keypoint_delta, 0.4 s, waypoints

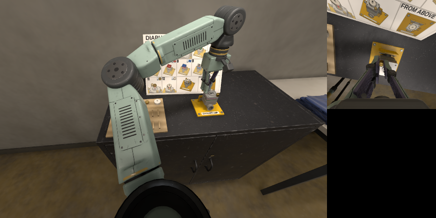R 196 312 449, -1 100 0, 95 0 31, 10. Camera 422, 0 71 71, 100 0 0

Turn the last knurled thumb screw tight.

R500500500510500517489500481
